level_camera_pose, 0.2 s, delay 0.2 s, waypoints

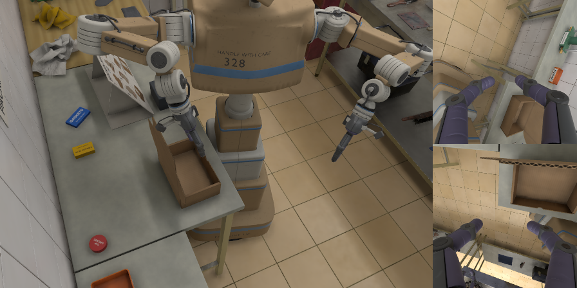R -22 880 656, 29 95 -14, -42 26 87, 67, tips 0 -42 146, 0 41 146. L 433 931 663, -35 82 -46, -49 -58 -65, 30, tips 0 23 146, 0 -23 146. Base. Camera 1189, 4 80 60, 100 -5 0
R495720414529595486458526587067t500500500i500500500 L608733416465582454451442435030t500500500i500500500 B500500500

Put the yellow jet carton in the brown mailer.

R487713396535593492467520592067 L608733416466582454451442435031t500501500
